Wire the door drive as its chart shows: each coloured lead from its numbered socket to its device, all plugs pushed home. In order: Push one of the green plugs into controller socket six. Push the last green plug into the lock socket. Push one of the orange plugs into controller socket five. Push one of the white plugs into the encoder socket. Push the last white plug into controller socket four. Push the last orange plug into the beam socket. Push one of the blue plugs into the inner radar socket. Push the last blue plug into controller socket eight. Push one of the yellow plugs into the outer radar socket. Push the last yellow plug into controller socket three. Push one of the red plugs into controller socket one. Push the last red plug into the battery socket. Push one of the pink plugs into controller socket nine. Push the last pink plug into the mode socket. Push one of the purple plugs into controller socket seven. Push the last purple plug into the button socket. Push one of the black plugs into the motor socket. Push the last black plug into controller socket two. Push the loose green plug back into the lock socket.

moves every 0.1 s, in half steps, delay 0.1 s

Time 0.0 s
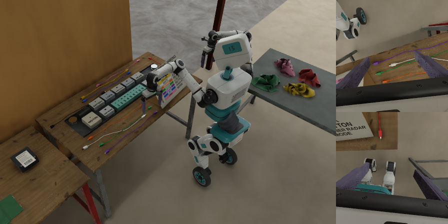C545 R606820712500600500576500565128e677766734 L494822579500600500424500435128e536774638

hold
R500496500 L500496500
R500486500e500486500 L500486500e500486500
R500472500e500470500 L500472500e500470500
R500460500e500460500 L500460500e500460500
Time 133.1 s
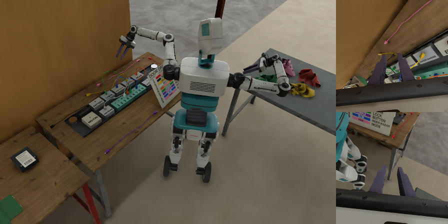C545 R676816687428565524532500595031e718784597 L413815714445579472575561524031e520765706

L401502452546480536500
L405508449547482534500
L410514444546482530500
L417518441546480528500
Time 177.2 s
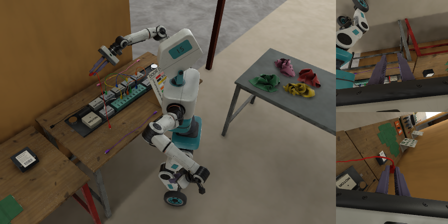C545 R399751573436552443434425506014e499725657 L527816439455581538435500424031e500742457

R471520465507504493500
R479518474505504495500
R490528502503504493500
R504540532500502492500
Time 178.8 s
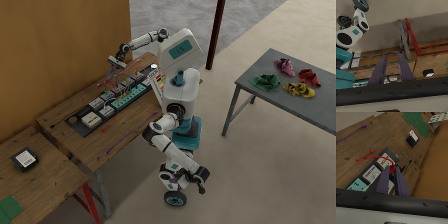C545 R414803619458570442410462519014e508749694 L527816439455581538435500424031e500742457

R522606541483508463500
R518610531485506466500
R514612522488506472500
R511608512492506477500
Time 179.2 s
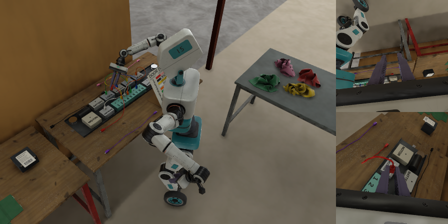C545 R419826627474571434404490527014e504763697 L527816439455581538435500424031e500742457

R505598505495504487500
R500584500499502494500e480536492
R500564500e484528493
R500546500e493520497
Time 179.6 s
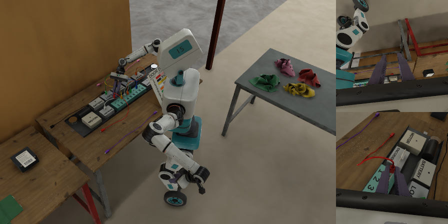C545 R420847628480571432404500529014e499772696 L527816439455581538435500424031e500742457

R500524500e496514499
R500508500e498502498
hold
hold
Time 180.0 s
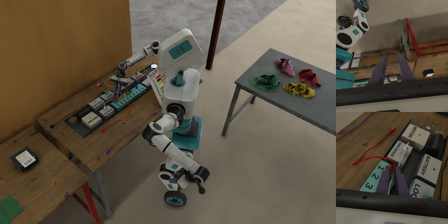C545 R420852628479571433404500529014e499773695 L527816439455581538435500424031e500742457

R500506500
R500512500
R500514500498500500500
R500514500
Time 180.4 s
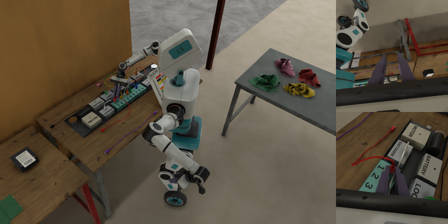C545 R420853628479571433404500529014e499774695 L527816439455581538435500424031e500742457

R500516500
R500516502
R500516500
hold
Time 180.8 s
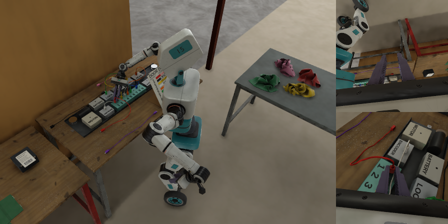C545 R420855628479570432404500529014e499776695 L528816439455581538435500424031e500742457

hold
hold
R500518500
R500524500
R500528500
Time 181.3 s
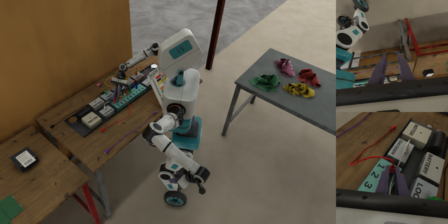C545 R420856628479570432404500529014e498777695 L528816439455581538435499424031e500742457

hold
R500512500
R500504500
R500502500
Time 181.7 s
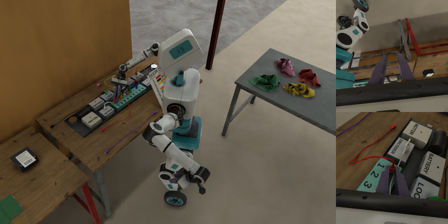C545 R420857628479570432404500529014e498777695 L528816439455581538435500424031e500742457

hold
hold
R500502500502500500510
R500502500502500500508
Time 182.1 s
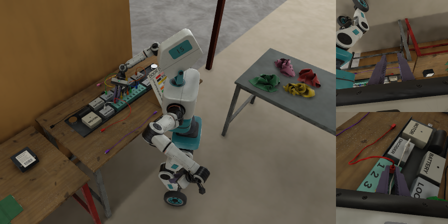C545 R420856628479571432404500529014e498776695 L528816439455581538435500424031e500742457

hold
hold
hold
hold
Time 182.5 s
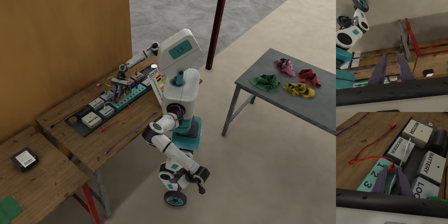C545 R420857628479571433404500529022e498776695 L527816439455581538435500424031e500742457

hold
hold
R505480517
R512458539498500500509
R517438558
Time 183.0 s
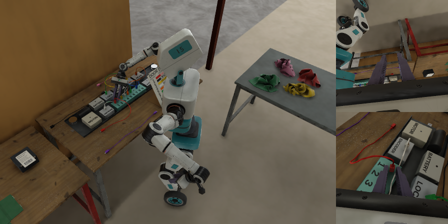C545 R421852632479571433404500530022e501774697 L527816439455581538435500424031e500742457

R519428566502496502500
R518420560511484512500
R516418550521470526500
R515422548531458533500
